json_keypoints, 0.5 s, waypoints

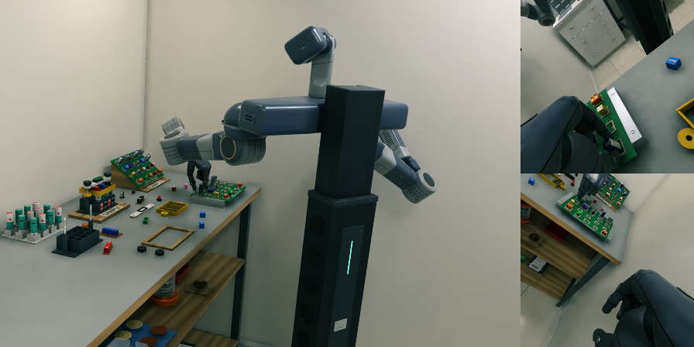R 296 -371 162, 0 0 -100, 82 57 0, 11, tips 14 28 124, 15 66 125, 7 43 74, -10 40 66, -21 39 60. L 541 86 48, -3 0 -100, 78 63 -2, 3, tips 15 -35 124, 16 -61 124, 7 -45 62, -10 -43 56, -22 -42 51. Base. Camera -1182 1041 650, 79 -56 -26, -56 -82 9
{"right": {"points": [296.2, -371.2, 281.7, 283.2, -379.8, 161.6, 309.0, -361.8, 161.7], "thumb": [14.4, 28.1, 123.8], "index": [15.5, 65.8, 124.9], "middle": [6.5, 43.2, 74.2], "ring": [-9.9, 40.2, 66.0], "little": [-21.0, 38.8, 59.8]}, "left": {"points": [544.4, 86.8, 167.8, 550.4, 93.6, 47.6, 532.2, 79.0, 48.1], "thumb": [14.8, -34.9, 123.6], "index": [15.9, -61.2, 124.4], "middle": [6.7, -45.1, 62.4], "ring": [-9.8, -43.0, 56.4], "little": [-22.0, -42.1, 51.0]}, "base": [0.0, 0.0, 0.000]}

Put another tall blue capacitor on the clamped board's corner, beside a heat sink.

{"right": {"points": [296.0, -370.5, 282.5, 283.2, -378.9, 162.4, 309.1, -360.8, 162.6], "thumb": [14.5, 27.9, 123.8], "index": [15.8, 64.7, 124.8], "middle": [6.5, 43.3, 74.4], "ring": [-10.0, 40.2, 65.9], "little": [-20.8, 38.8, 59.9]}, "left": {"points": [544.3, 86.6, 167.8, 553.8, 96.4, 47.5, 528.8, 76.2, 48.2], "thumb": [14.5, -27.7, 123.5], "index": [15.7, -65.0, 124.6], "middle": [6.6, -45.2, 62.9], "ring": [-9.8, -43.0, 57.3], "little": [-21.7, -42.2, 51.0]}}
